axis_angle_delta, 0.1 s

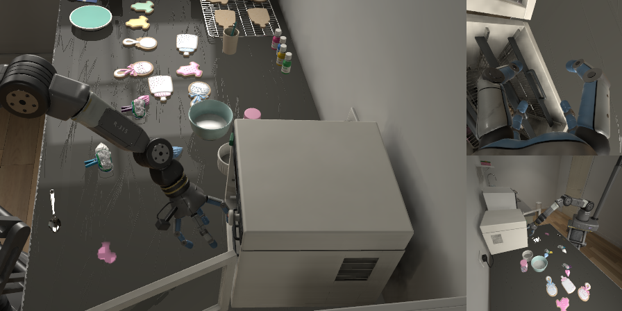R 339 -536 90, 10 -61 -78, 60 67 -44, 89, tips 0 -51 123, 51 0 123, 0 51 123, -52 0 123. Camera -239 -932 1102, 58 36 -73, 60 -80 8

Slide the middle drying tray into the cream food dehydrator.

position: 0.4 -0.4 0.0; gripper: 8.9; thumb: 0.0 0.0 0.0; index: 0.0 0.0 0.0; middle: 0.0 0.0 0.0; ring: -0.1 0.0 0.1
